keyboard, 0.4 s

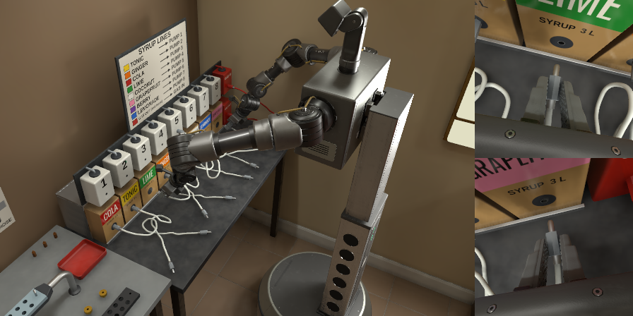R -27 1227 1813, -49 83 26, 48 0 88, 17. L -290 1226 1308, -53 81 26, 45 1 89, 17. Camera 1295, 1 62 78, 100 -1 0

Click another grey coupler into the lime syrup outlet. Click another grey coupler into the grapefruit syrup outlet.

R> a10 f2 w4 x16 L> a12 f1 w4 x17
